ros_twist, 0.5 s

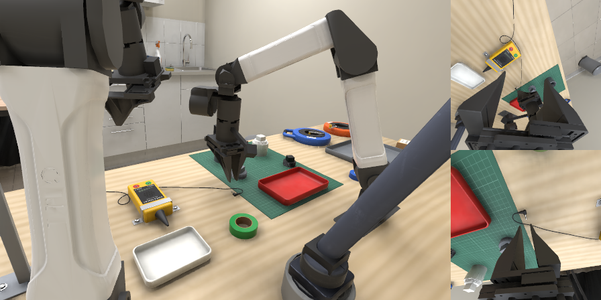R 305 -69 46, 3 -1 -100, 11 99 -1, 18. L 419 148 213, 17 -22 -96, 71 -64 28, 75. Camera -121 280 352, 74 -55 -39, -58 -81 5

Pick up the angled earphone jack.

right_twist: {linear: {x: -0.005, y: 0.000, z: -0.067}, angular: {x: 0.03, y: 0.03, z: -0.07}}
right_gripper: {position: 0.018}
left_twist: {linear: {x: 0.000, y: 0.000, z: 0.000}, angular: {x: 0.00, y: 0.00, z: 0.00}}
left_gripper: {position: 0.075}
